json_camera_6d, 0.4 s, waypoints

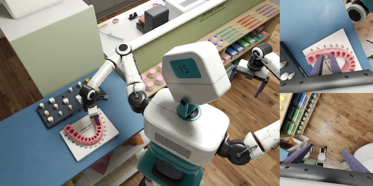R 524 -19 1180, 4 61 79, 84 41 -35, 128. L -252 156 1358, 4 61 79, 29 75 -59, 25. Base. Camera 1235, -4 -61 -79
{"right": {"position": [0.524, -0.019, 1.180], "rotation": [0.539, -0.679, 0.498, 0.841, 0.409, -0.354], "gripper": 0.128}, "left": {"position": [-0.252, 0.156, 1.358], "rotation": [0.955, -0.258, 0.145, 0.293, 0.750, -0.593], "gripper": 0.025}, "base": [0.000, 0.000, 0.000]}

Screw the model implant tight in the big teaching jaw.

{"right": {"position": [0.524, -0.019, 1.180], "rotation": [0.539, -0.679, 0.498, 0.841, 0.409, -0.354], "gripper": 0.128}, "left": {"position": [-0.252, 0.156, 1.358], "rotation": [0.955, -0.258, 0.144, 0.292, 0.751, -0.593], "gripper": 0.017}, "base": [0.000, 0.000, 0.000]}
